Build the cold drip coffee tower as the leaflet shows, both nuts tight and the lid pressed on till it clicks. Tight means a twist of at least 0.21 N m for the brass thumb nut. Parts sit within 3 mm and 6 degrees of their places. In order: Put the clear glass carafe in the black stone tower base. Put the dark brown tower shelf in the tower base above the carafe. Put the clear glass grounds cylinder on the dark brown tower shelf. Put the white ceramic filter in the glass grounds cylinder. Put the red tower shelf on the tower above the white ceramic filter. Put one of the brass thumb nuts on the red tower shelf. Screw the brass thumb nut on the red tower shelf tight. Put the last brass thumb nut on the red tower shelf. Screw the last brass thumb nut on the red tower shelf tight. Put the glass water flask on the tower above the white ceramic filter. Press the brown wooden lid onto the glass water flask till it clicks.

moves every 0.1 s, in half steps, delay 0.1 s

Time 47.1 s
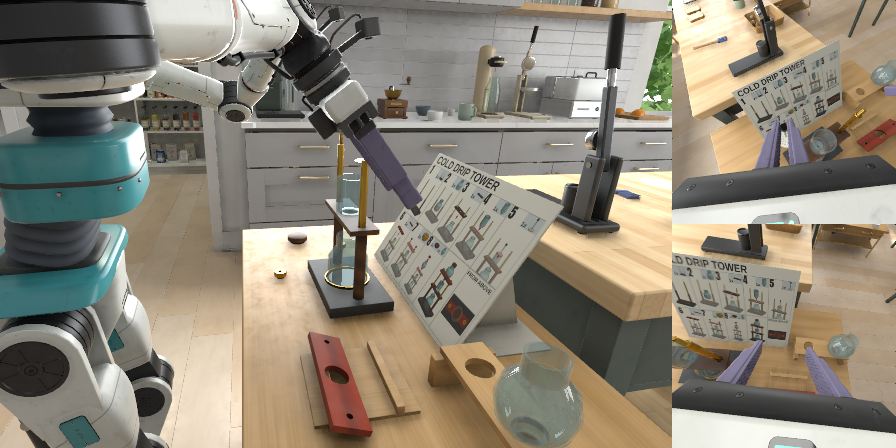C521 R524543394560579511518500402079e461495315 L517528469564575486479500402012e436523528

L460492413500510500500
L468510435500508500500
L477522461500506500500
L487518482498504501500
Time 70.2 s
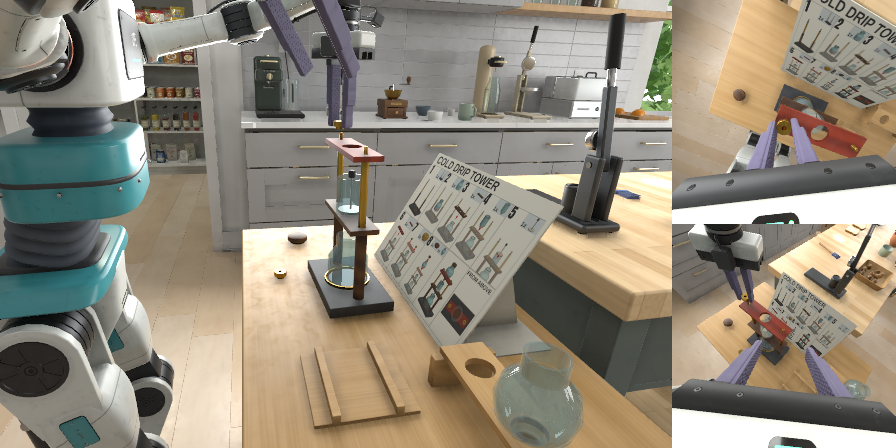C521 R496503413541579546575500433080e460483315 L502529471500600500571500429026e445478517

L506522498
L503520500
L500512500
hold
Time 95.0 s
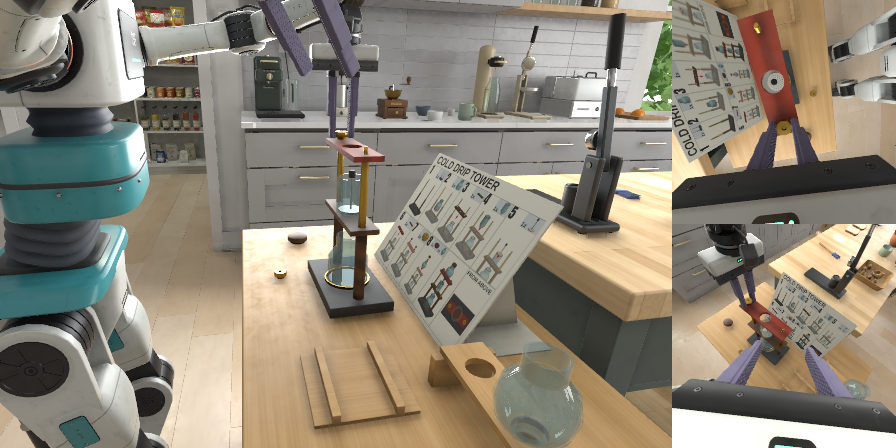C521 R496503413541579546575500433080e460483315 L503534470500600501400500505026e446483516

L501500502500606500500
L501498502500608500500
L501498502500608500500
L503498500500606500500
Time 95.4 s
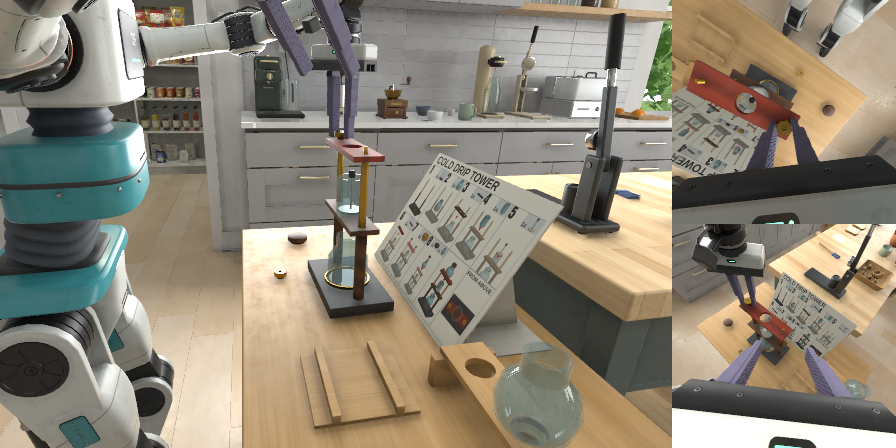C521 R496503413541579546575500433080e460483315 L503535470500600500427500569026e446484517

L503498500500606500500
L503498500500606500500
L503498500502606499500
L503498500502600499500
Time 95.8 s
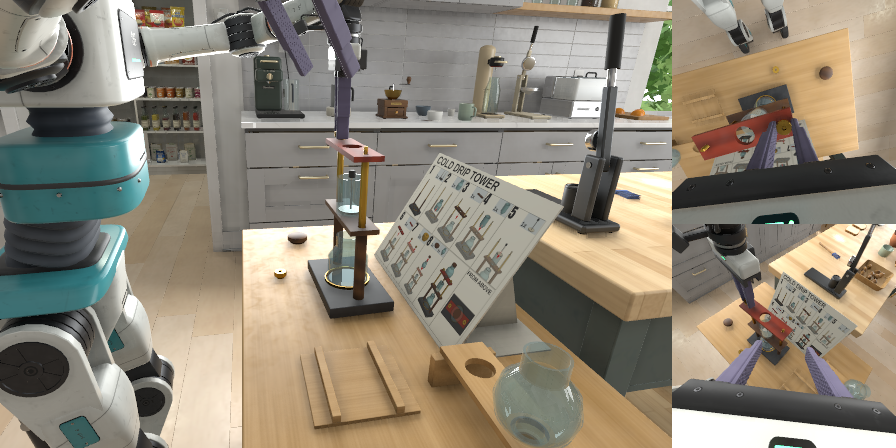C521 R496503413541579546575500433080e460483315 L503535470500600500499500600026e446484517

L503498500500562500500
L503498500500522500500
hold
hold
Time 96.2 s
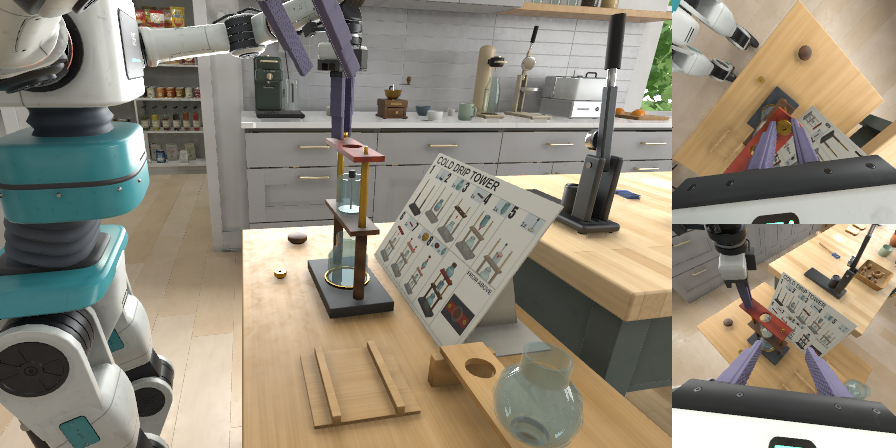C521 R496503413541579546575500433080e460483315 L503535470500600500546500589026e447485517

L503498500500498497515
L503498500500498497510
hold
hold
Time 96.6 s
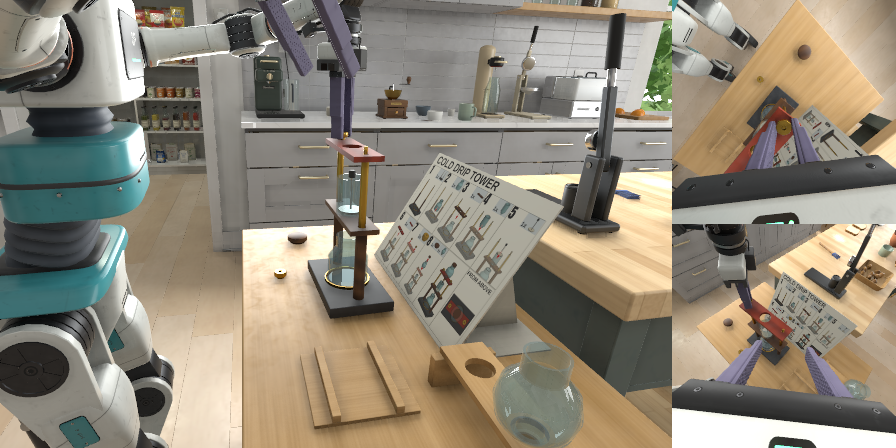C521 R496503413541579546575500433080e460483315 L503534470501600500546500589039e446485517

hold
hold
L500500500500492500500
L500500500498456501500
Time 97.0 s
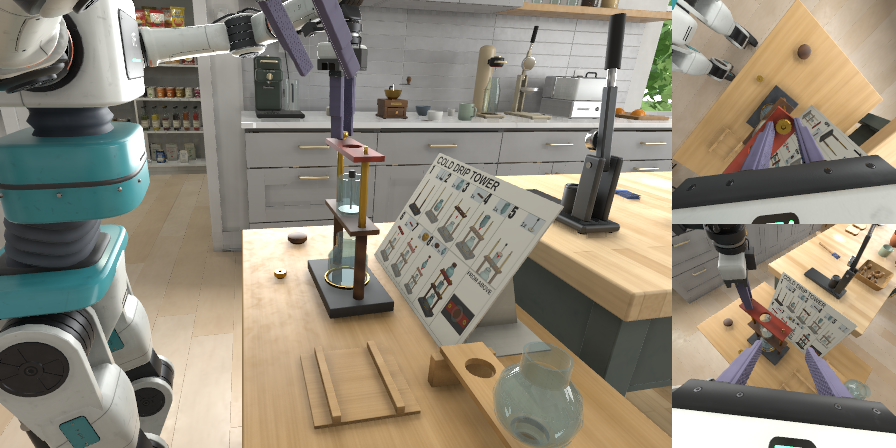C521 R496503413541579546575500433080e460483315 L503534470501600500545499589036e446485517

L500500500498416501500
L498500501500396500500
L500500500500394500500
L500500500500394500500
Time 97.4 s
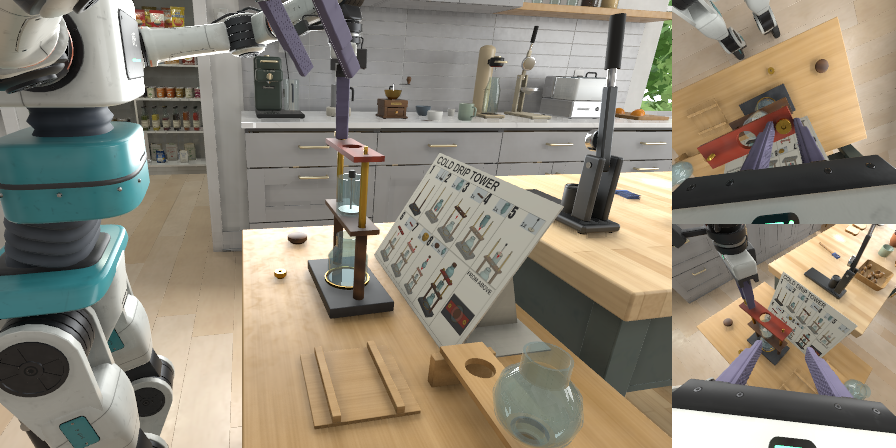C521 R496503413541579546575500433080e460483315 L503534470501600500494500600036e446484517

L500500500500392500500
L500500500500392500500
L500500500500394500500
L500500500500394500500
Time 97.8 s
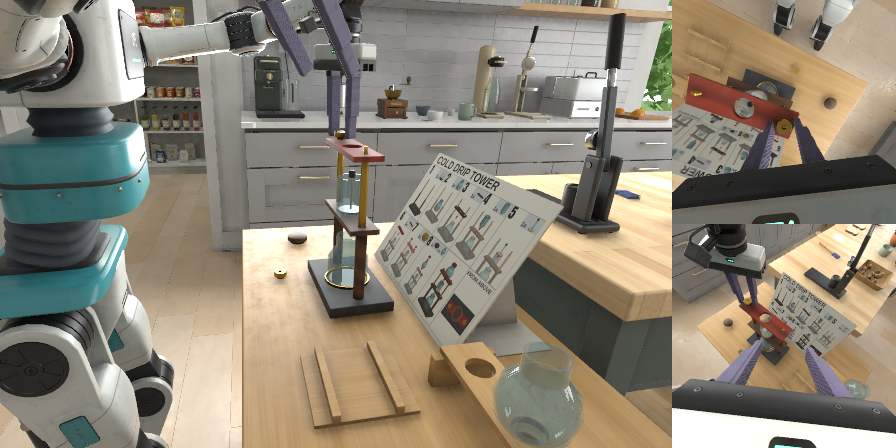C521 R496503413541579546575500433080e460483315 L503534470500600501423500564036e446484516

L499500498500394500500
L499500498498394501500
L500500500500394500500
L501502502500392500500
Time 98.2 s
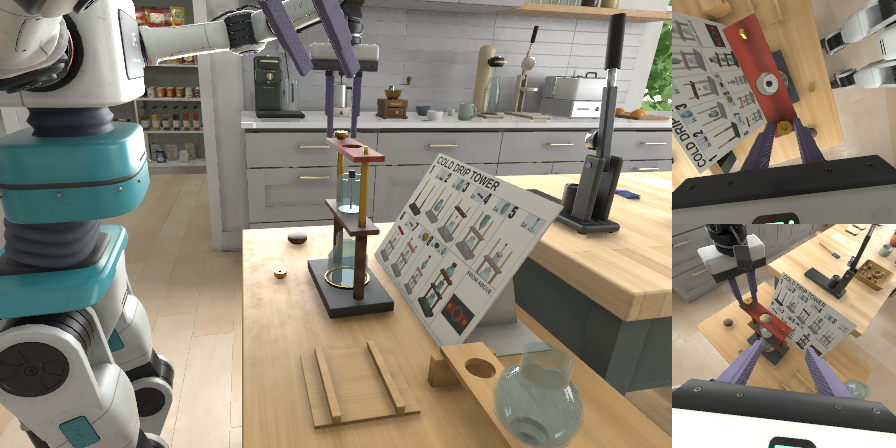C521 R496503413541579546575500433080e460483315 L503534470499600501401499490036e447483516

L500502500500392500500
L498500501500394500500
L500498500500394500500
L500500500500394500500
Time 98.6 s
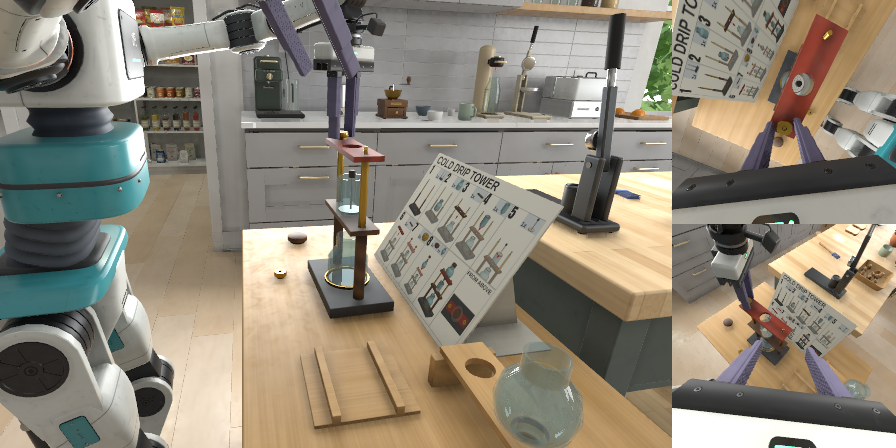C521 R496503413541579546575500433080e460483315 L503535470499600500439500421036e446483516

L500502500500394500500
L500500500502394499500
L500500500502394499500
L500500500500392500500
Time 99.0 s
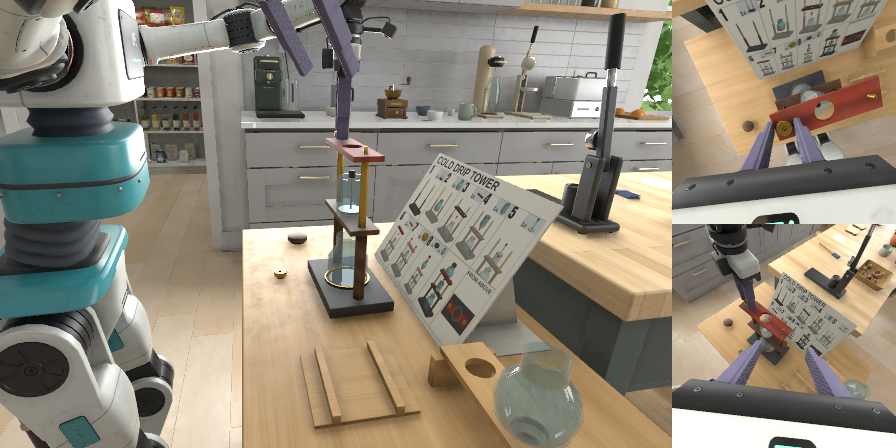C521 R496503413541579546575500433080e460483315 L503535470499600500515500401036e446482516

L500500500500392500500
L500500500500394500500
L500500500500394500500
L500500500500394500500
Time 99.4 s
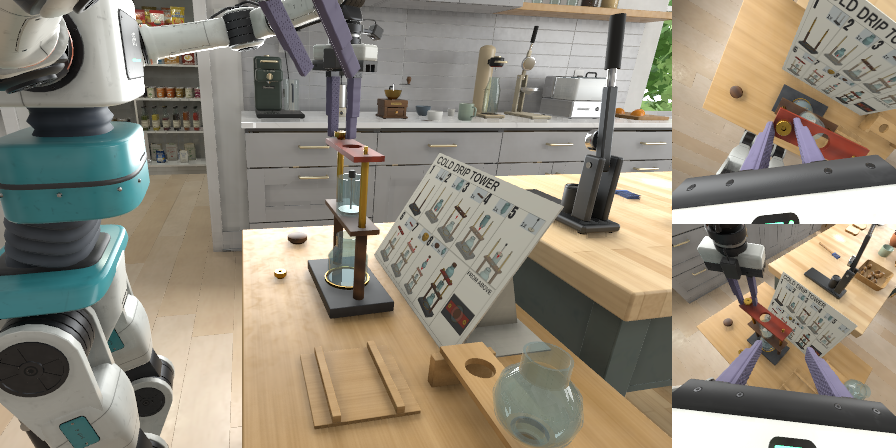C521 R496503413541579546575500433080e460483315 L503535470500600499582500443036e446481517

L502500499500394500500
L500500500500394500500
L500500500500400500500
L500500500500438500500
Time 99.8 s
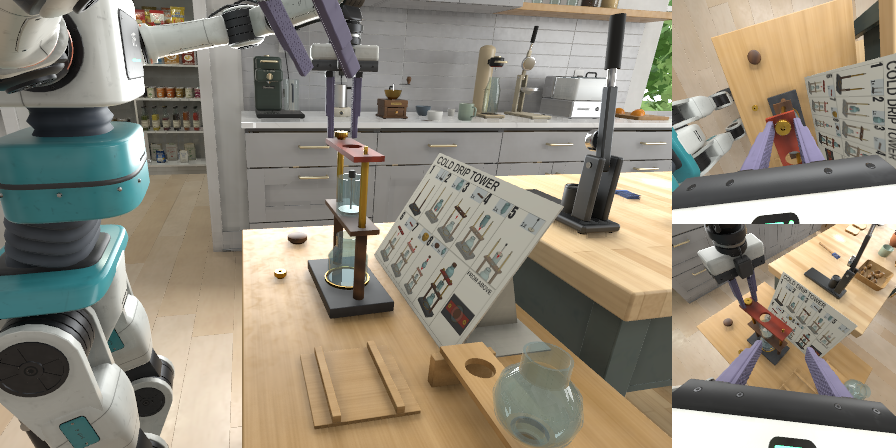C521 R496503413541579546575500433080e460483315 L503535470501600500598500519036e445480517

L500500500500478500500
hold
L500500500500500500480
hold
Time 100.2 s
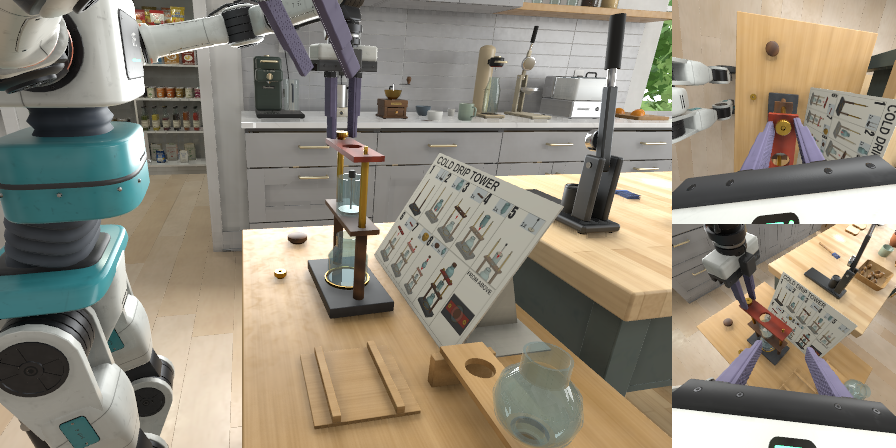C521 R496503413541579546575500433080e460483315 L503535470501600500589499546036e445479517

hold
hold
L503500500500508500500
L503500500500544500500
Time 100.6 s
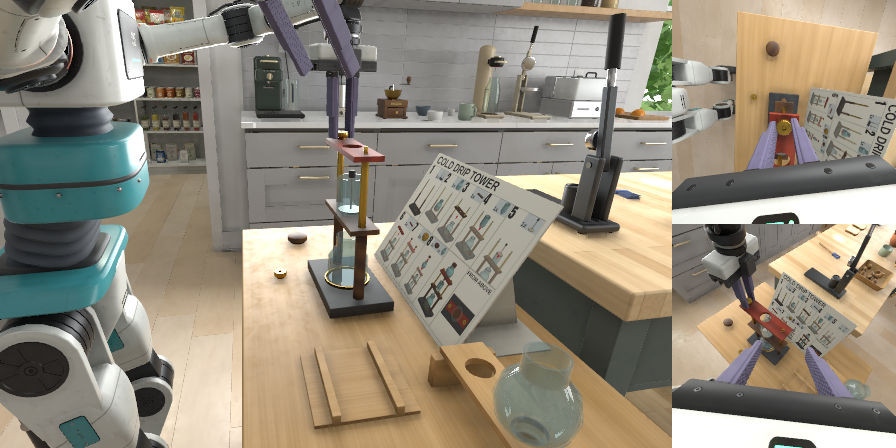C521 R496503413541579546575500433080e460483315 L503535470501600500589500546026e445479517

L503500500500582500500
L503500500500600500500
L503500500500606500500
L501500502500606500500
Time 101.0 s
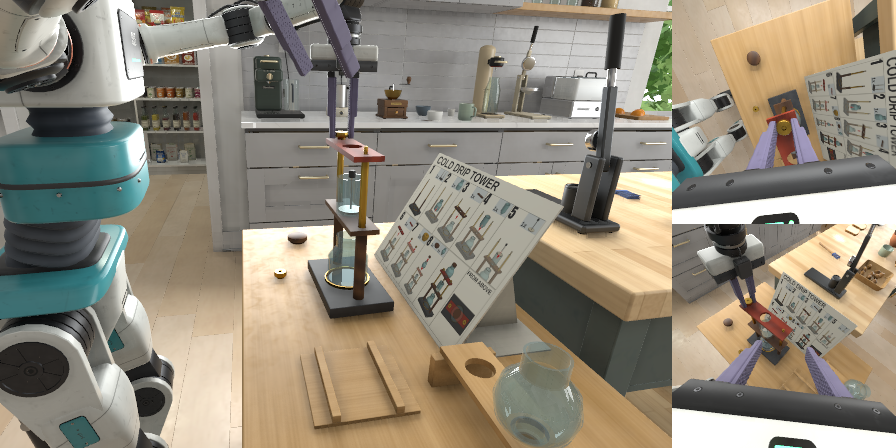C521 R496503413541579546575500433080e460483315 L503535470500600500600500497026e446480517

L501500502500604500500
L503498500500604500500
L503498500500604500500
L503498500500604500500
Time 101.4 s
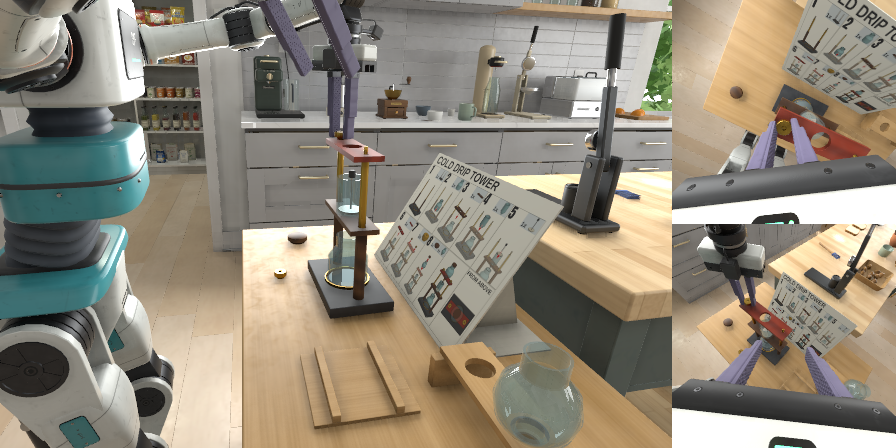C521 R496503413541579546575500433080e460483315 L503535470500600500568500427026e446481517

L501498502500604500500
L501498502500604500500
L503498500500604500500
L503498500500604500500
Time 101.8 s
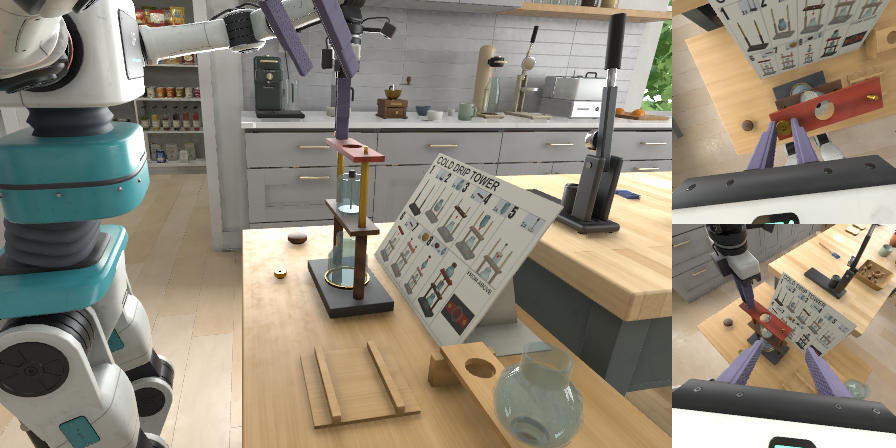C521 R496503413541579546575500433080e460483315 L503535470499600500497500400026e446482517

L503498500499604498500
L501498502499604498500
L501498502500604500500
L501498502500604500500
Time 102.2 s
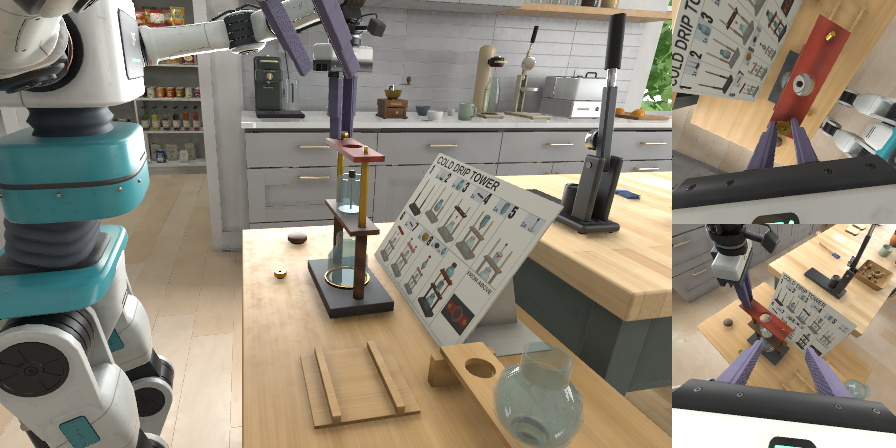C521 R496503413541579546575500433080e460483315 L503535470499600500427500432026e446483516

L503498500500604500500
L503498500500604500500
L501498502500602500500
L501498502500602500500
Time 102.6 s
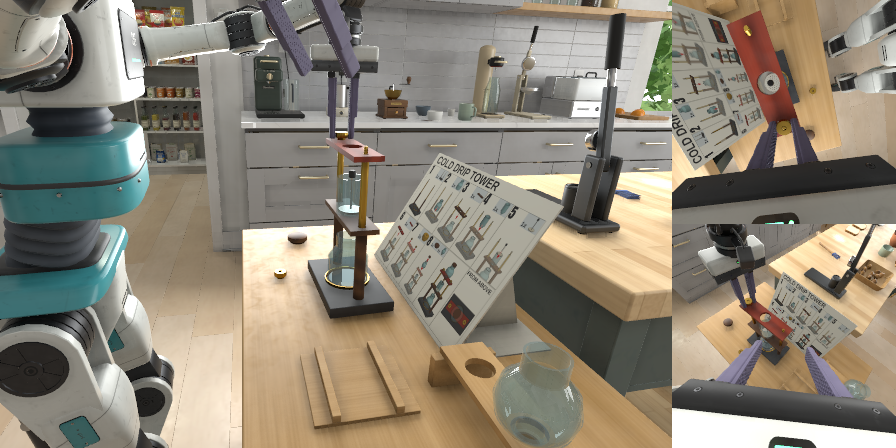C521 R496503413541579546575500433080e460483315 L503535470500600501400500504026e447484516

L501498502500604500500
L502498499500606500500
L502498499500606500500
L500498500500606500500
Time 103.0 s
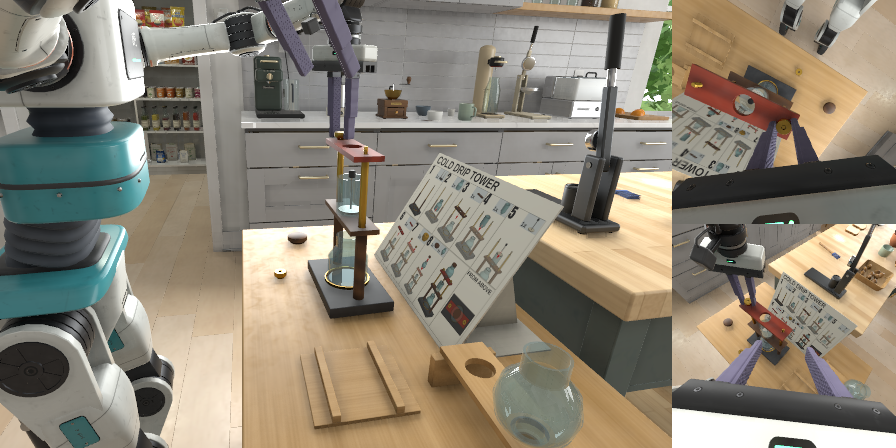C521 R496503413541579546575500433080e460483315 L503535471500600501431500572027e446484517

L500498500500600500500
L500500500500564500500
hold
hold
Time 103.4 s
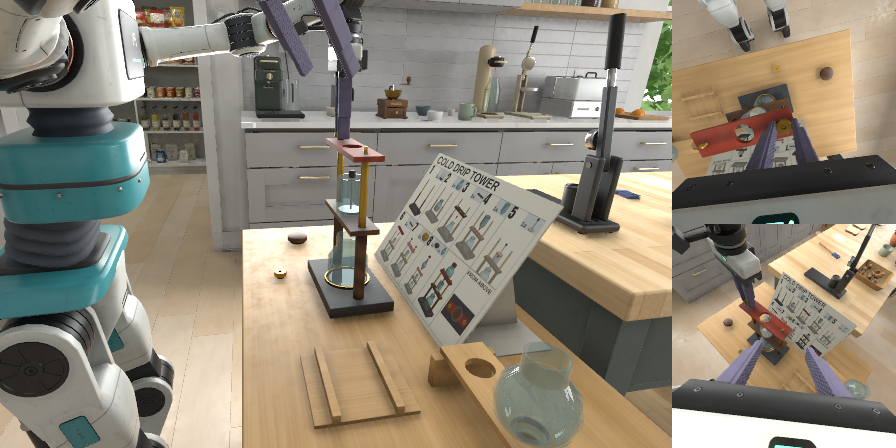C521 R496503413541579546575500433080e460483315 L504535470501600500489500599027e446484517

hold
hold
hold
L497500500
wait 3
L497500500501520502500
L497500500501536502500
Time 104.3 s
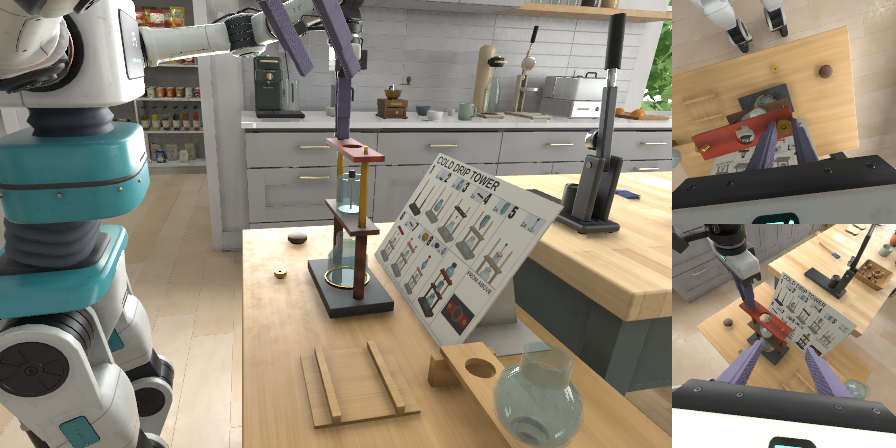C521 R496503413541579546575500433080e460483315 L504535470501600500490500600026e446484517

L498500501500528500500
hold
hold
L500500500500502500516
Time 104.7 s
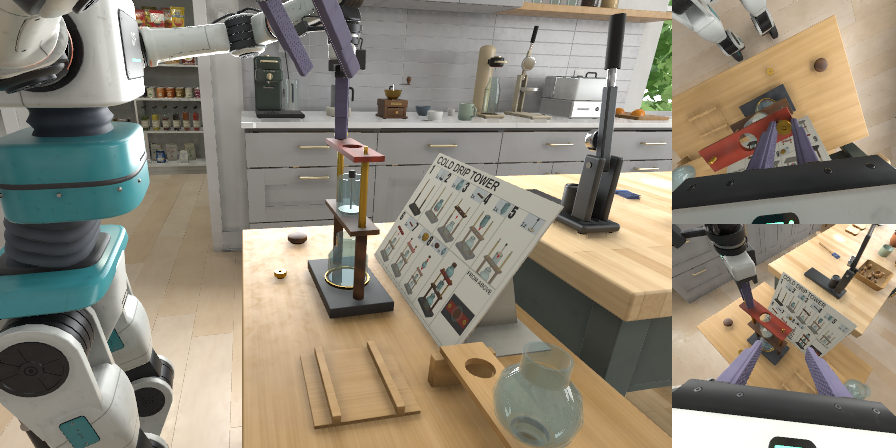C521 R496503413541579546575500433080e460483315 L503535470501600500508500600026e446485517

hold
hold
hold
hold
hold
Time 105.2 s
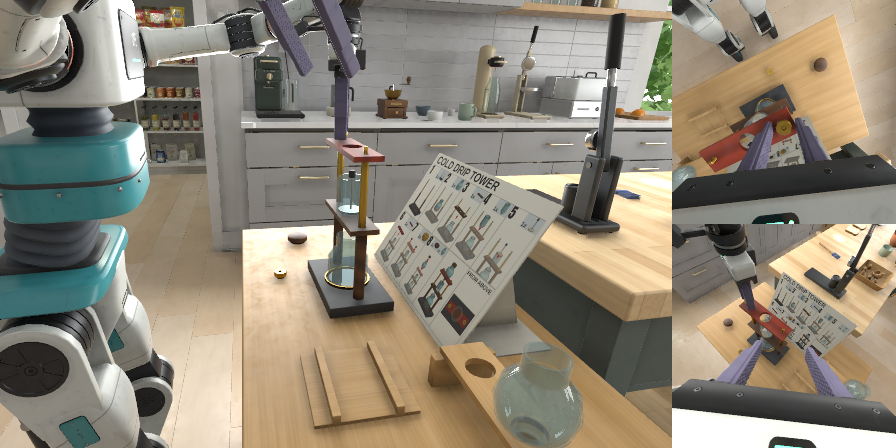C521 R496503413541579546575500433080e460483315 L503535470501600500508500600042e446485517

L500500500500492500500
L500500500500454500500
L500500500500412500500
L500500500500394500500
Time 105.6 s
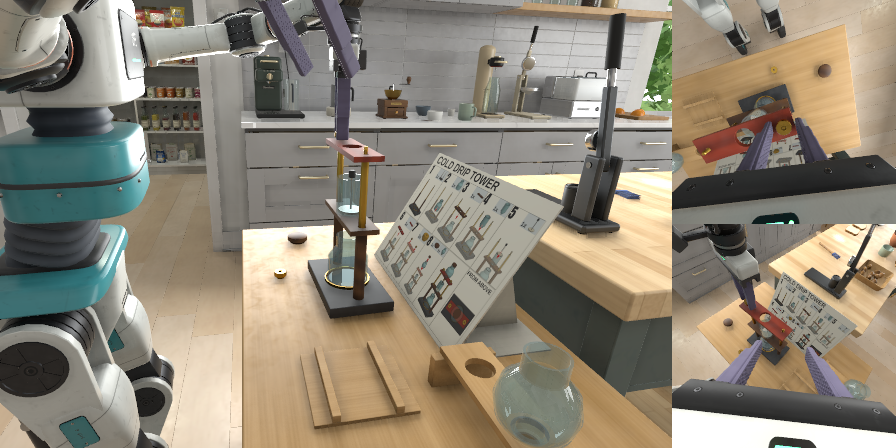C521 R496503413541579546575500433080e460483315 L503535470501600500484500599042e446484517

L500500500500392500500
L500500500500390500500
L500500500500390500500
L500500500500390500500
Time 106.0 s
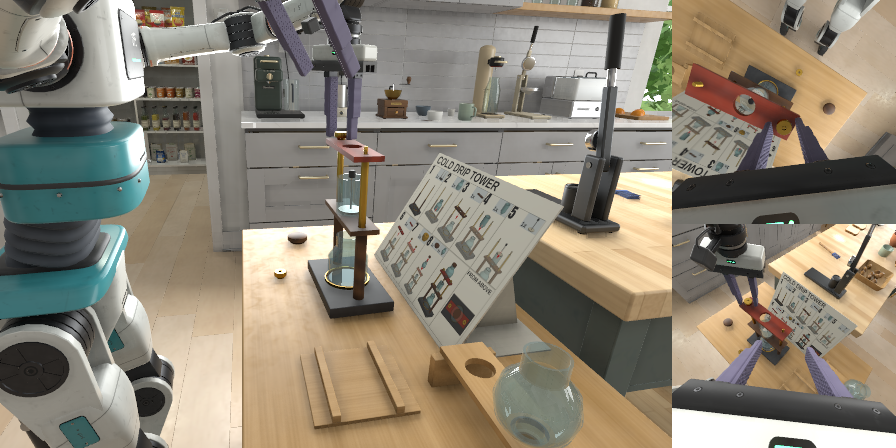C521 R496503413541579546575500433080e460483315 L503535470500600501417500555042e446484516

L500500500500398500500
L500500500500436500500
hold
hold
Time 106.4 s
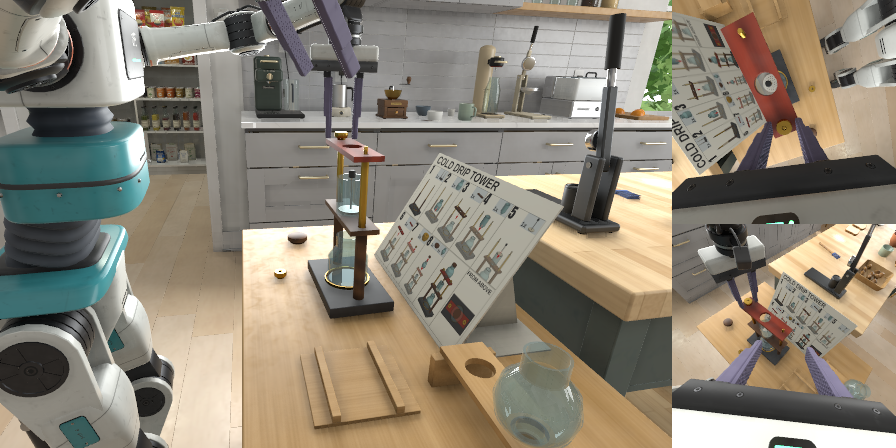C521 R496503413541579546575500433080e460483315 L503535470500600501400500499042e447483516

hold
L500500500500500500475
hold
hold
hold
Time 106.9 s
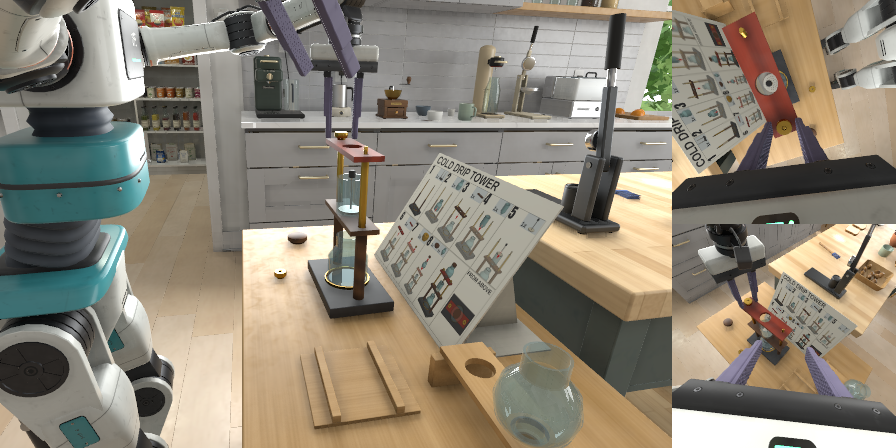C521 R496503413541579546575500433080e460483315 L503535470500600501400500499034e447483516

hold
hold
L500500500499512498500
L500500500499534498500
L500500500500538500500
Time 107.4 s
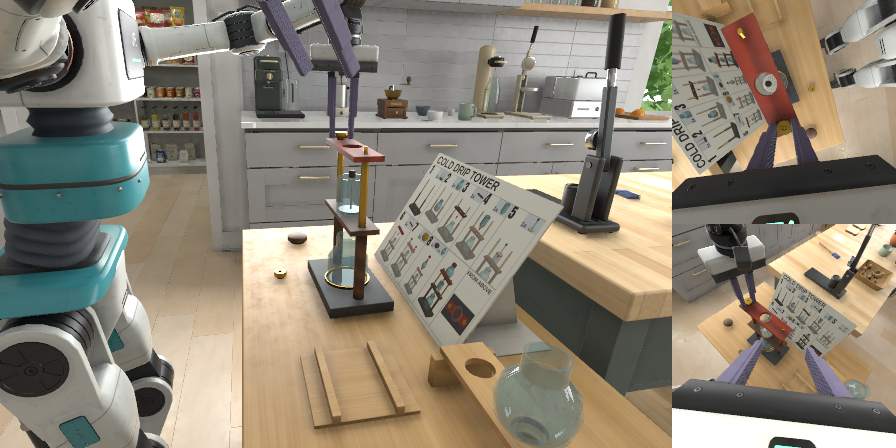C521 R496503413541579546575500433080e460483315 L503535470500600501400500502026e446483516

L500500500501524502500
hold
hold
hold
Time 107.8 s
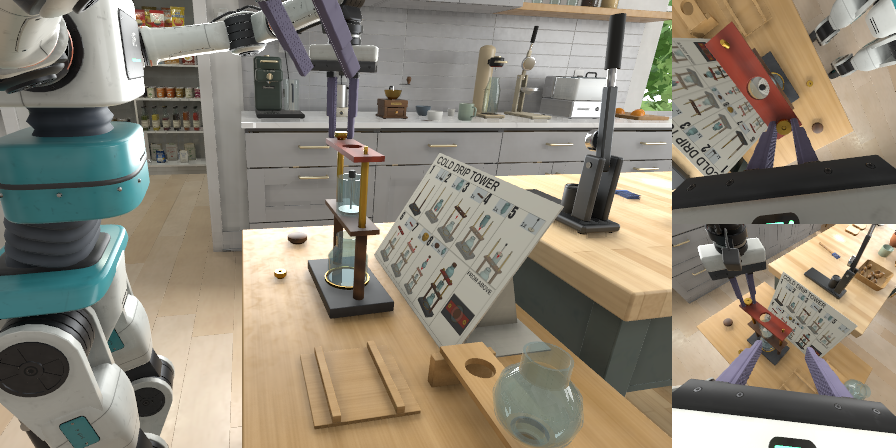C521 R496503413541579546575500433080e460483315 L503535470500600501402500519026e447484516

L500500500500502500515
hold
hold
hold
hold
